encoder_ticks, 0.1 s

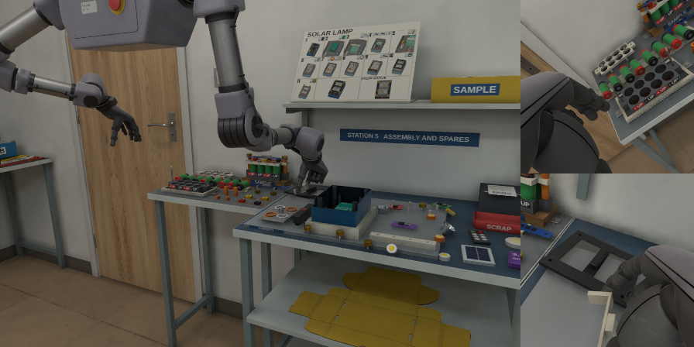R joints 0 5 85 21 -46 6, 483 -252 83, 3 34 -94, 99 -12 -1, 45, tips 14 5 124, 24 84 125, 5 45 63, -12 43 56, -28 40 51. L joints -53 52 136 0 -46 51, 275 360 248, 0 0 -100, -100 0 0, 96, tips 15 12 123, 26 -105 124, 5 -106 125, -16 -106 122, -40 -102 103. Torso joints 639. Base. Camera -745 -742 451, 86 46 -23, 47 -88 -3
2045,2105,3014,2288,1520,2117,45,14,5,124,24,84,125,5,45,63,-12,43,56,-28,40,51,1449,2634,3592,2053,1526,2631,96,15,12,123,26,-105,124,5,-106,125,-16,-106,122,-40,-102,103,639,0,0,2048

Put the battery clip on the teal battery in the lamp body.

2041,2124,3052,2293,1469,2023,30,16,17,124,23,73,125,5,45,63,-12,42,56,-27,40,51,1450,2633,3592,2053,1525,2629,96,15,12,123,26,-105,124,5,-106,125,-16,-106,122,-40,-102,103,639,0,0,2048
